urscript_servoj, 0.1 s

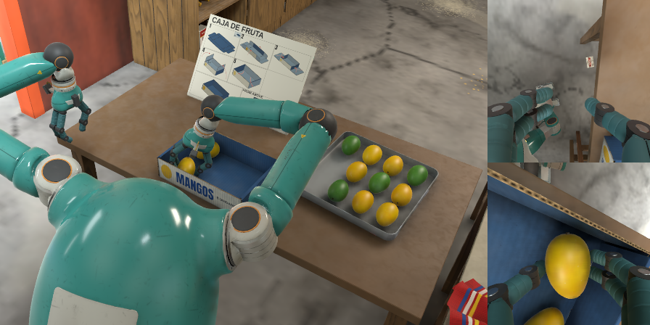R joints 135 49 -90 107 112 -60 -18, 443 56 838, -7 33 -94, -16 93 34, 49, tips 0 -34 146, 12 33 147, -12 30 147. L joints 135 115 -74 127 -61 104 28, 353 358 953, -1 0 -100, 95 -30 -1, 39, tips 0 29 145, 12 -27 146, -12 -27 146. Torso joints 309. Base. Camera -627 -400 1839, 74 19 -64, 29 -96 5
servoj([2.3567, 0.8577, -1.5718, 1.8674, 1.9467, -1.0464, -0.3167]) # right
rq_move(157) # right
set_thumb([0.000, -0.034, 0.146]) # right
set_index([0.012, 0.033, 0.147]) # right
set_middle([-0.012, 0.030, 0.147]) # right
servoj([2.3490, 2.0065, -1.2916, 2.2115, -1.0669, 1.8214, 0.4897]) # left
rq_move(176) # left
set_thumb([0.000, 0.029, 0.145]) # left
set_index([0.012, -0.027, 0.146]) # left
set_middle([-0.012, -0.027, 0.146]) # left
set_torso([0.309])
set_base([0.000, 0.000, 0.0000])

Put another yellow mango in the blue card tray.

servoj([2.4175, 0.9115, -1.5240, 1.8520, 2.0380, -1.1309, -0.3572]) # right
rq_move(145) # right
set_thumb([0.000, -0.037, 0.146]) # right
set_index([0.012, 0.037, 0.147]) # right
set_middle([-0.012, 0.034, 0.147]) # right
rq_move(175) # left
set_thumb([0.000, 0.028, 0.145]) # left
set_index([0.012, -0.027, 0.147]) # left
set_middle([-0.012, -0.027, 0.147]) # left
set_base([0.000, 0.000, -0.0001])
